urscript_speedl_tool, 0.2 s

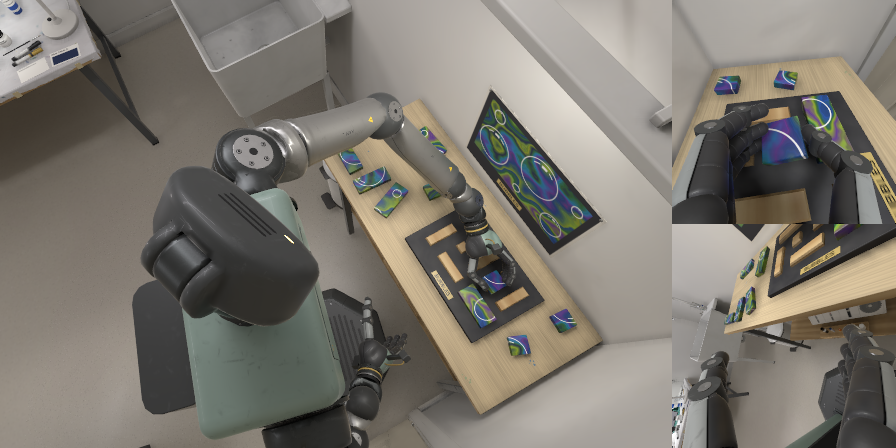R 24 1118 120, 23 53 82, 50 65 -57, 126, tips 0 -75 145, 23 74 147, 0 74 147, -23 74 147. L 333 1149 231, 33 50 -80, -94 10 -32, 37, tips 0 29 145, 23 -26 147, 0 -26 146, -23 -31 147. Base. Camera 1221, -8 94 33, 100 9 0

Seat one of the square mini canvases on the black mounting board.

speedl(in_tool([0.000, 0.000, 0.000, 0.00, 0.00, 0.00]), a=5) # right
rq_move(0) # right
set_thumb([0.000, 0.000, 0.000]) # right
set_index([0.000, 0.000, 0.000]) # right
set_middle([0.000, 0.000, 0.000]) # right
set_ring([0.000, 0.000, 0.000]) # right
speedl(in_tool([-0.001, -0.002, -0.001, 0.00, 0.00, 0.00]), a=5) # left
rq_move(181) # left
set_thumb([0.000, 0.011, 0.002]) # left
set_index([0.000, 0.000, 0.000]) # left
set_middle([0.000, 0.000, 0.000]) # left
set_ring([0.000, 0.000, 0.000]) # left
set_base([0.000, 0.000, 0.00])
